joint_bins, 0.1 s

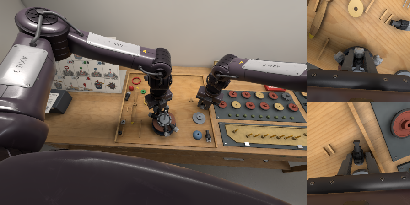R joints 94 23 -125 78 -57 10 -20, 541 -160 27, 0 1 -100, -23 -97 -1, 31. L joints 95 23 -113 101 -68 0 28, 439 68 78, 0 -1 -100, 65 -76 0, 23. Torso joints 769. Base. Head 13 58. Camera 125 15 646, 52 12 -85, 23 -97 0

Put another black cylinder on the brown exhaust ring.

128 128 128 128 128 128 128 21 128 128 128 128 128 128 128 89 128 128 128 128 128 128
